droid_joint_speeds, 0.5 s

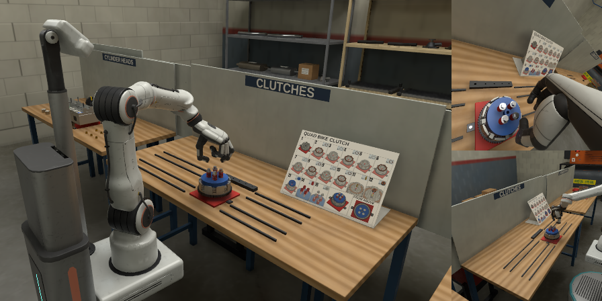R joints -30 -10 117 -60 76 62, 506 118 171, -1 -1 -100, 77 -63 0, 25, tips 23 34 156, 23 100 158, 9 62 105, -14 57 94, -30 56 85. Torso joints 389. Base. Camera -380 -932 755, 62 69 -36, 75 -66 2

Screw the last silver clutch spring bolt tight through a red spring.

[0.26, -0.27, -0.11, 0.77, -0.46, -1.47, 0.73, -0.004, -0.005, 0.008, -0.001, 0.009, 0.011, 0.000, 0.000, 0.000, 0.000, 0.000, 0.000, 0.000, 0.000, 0.000, 0.000, 0.000, 0.000, 0.000]
